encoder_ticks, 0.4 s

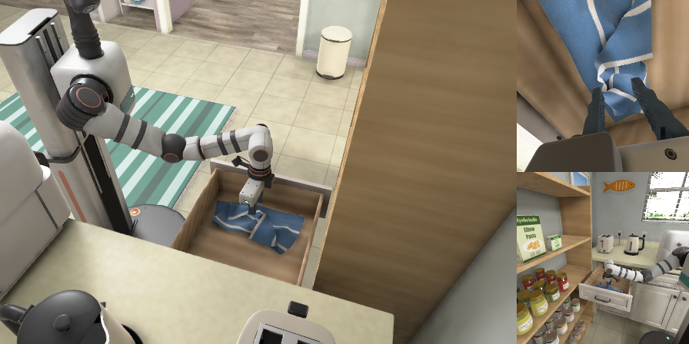R joints 49 -8 58 -8 -108 21, 544 -175 808, -1 -4 -100, -30 -95 4, 42. Torso joints 697. Camera 581 -949 1699, -4 71 -70, 100 8 3
2602,1958,2713,1960,822,2286,42,697

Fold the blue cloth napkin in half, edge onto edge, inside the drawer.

2605,1960,2705,1963,825,2291,42,697
